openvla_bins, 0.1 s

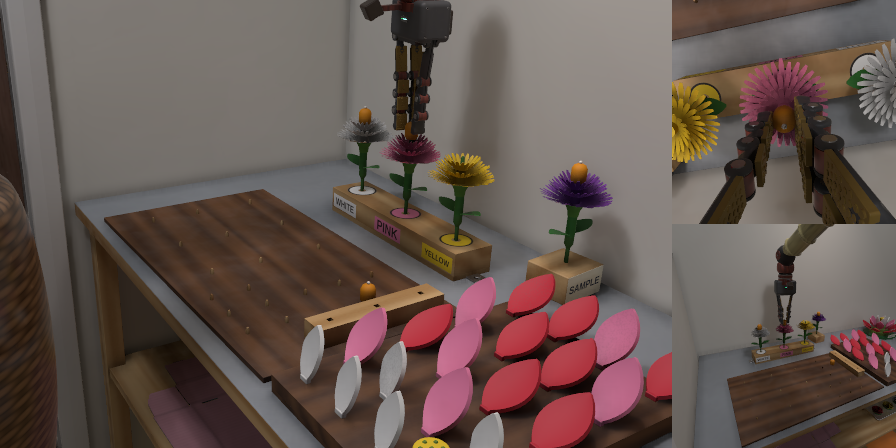R 118 -161 1192, -3 93 38, -41 -35 84, 19. Camera 489, 3 -93 -37

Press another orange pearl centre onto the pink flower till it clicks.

127 130 129 128 128 128 18
